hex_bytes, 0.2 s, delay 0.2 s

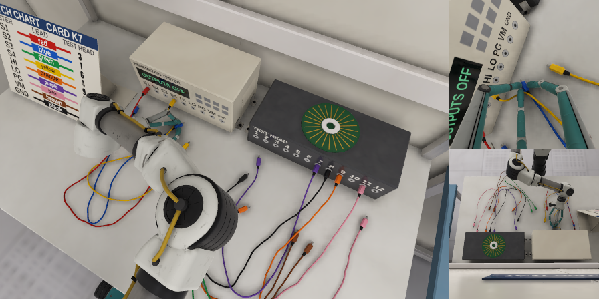R -163 705 442, 49 68 55, -46 73 -50, 12, tips 0 -12 199, 12 7 200, -11 -3 198. Base. Camera 724, 0 89 45, 100 0 0

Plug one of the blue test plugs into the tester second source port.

7FF804806800800800FFF80084D7DA7AE7D17D985A7CD7DD800800800
